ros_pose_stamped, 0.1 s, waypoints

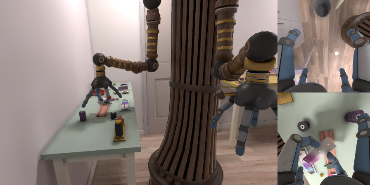R 483 -359 88, 0 -1 -100, -16 -99 0, 39, tips 0 -31 163, 136 0 166, 0 27 162, -136 0 165. L 492 466 146, 0 0 -100, 0 -100 0, 195, tips 0 110 179, 110 0 179, 0 -110 179, -110 0 179. Base. Camera 1095 537 445, -70 -65 -27, -67 74 -4
right_pose: {position: {x: 0.4825, y: -0.3588, z: 0.0884}, orientation: {x: 0.997, y: -0.078, z: 0.002, w: 0.002}}
right_gripper: {position: 0.0389}
right_thumb: {thumb_x: 0.0000, thumb_y: -0.0313, thumb_z: 0.1627}
right_index: {index_x: 0.1363, index_y: 0.0001, index_z: 0.1656}
right_middle: {middle_x: 0.0000, middle_y: 0.0272, middle_z: 0.1622}
right_ring: {ring_x: -0.1358, ring_y: -0.0001, ring_z: 0.1651}
left_pose: {position: {x: 0.4919, y: 0.4660, z: 0.1465}, orientation: {x: 1.000, y: 0.000, z: -0.001, w: 0.001}}
left_gripper: {position: 0.1954}
left_thumb: {thumb_x: 0.0000, thumb_y: 0.1097, thumb_z: 0.1788}
left_index: {index_x: 0.1098, index_y: 0.0000, index_z: 0.1788}
left_middle: {middle_x: 0.0000, middle_y: -0.1098, middle_z: 0.1788}
left_ring: {ring_x: -0.1098, ring_y: 0.0000, ring_z: 0.1788}
base: {forward: 0.0000, left: 0.0000, turn_left: 0.000}

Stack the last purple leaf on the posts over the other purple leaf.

right_pose: {position: {x: 0.4247, y: -0.3457, z: 0.0877}, orientation: {x: 0.995, y: 0.103, z: -0.001, w: -0.001}}
right_gripper: {position: 0.0351}
right_thumb: {thumb_x: 0.0000, thumb_y: -0.0291, thumb_z: 0.1610}
right_index: {index_x: 0.1362, index_y: 0.0001, index_z: 0.1657}
right_middle: {middle_x: -0.0001, middle_y: 0.0249, middle_z: 0.1611}
right_ring: {ring_x: -0.1360, ring_y: -0.0001, ring_z: 0.1650}
left_pose: {position: {x: 0.4920, y: 0.4654, z: 0.1468}, orientation: {x: 1.000, y: 0.000, z: -0.001, w: 0.000}}
base: {forward: -0.0002, left: -0.0003, turn_left: 0.000}
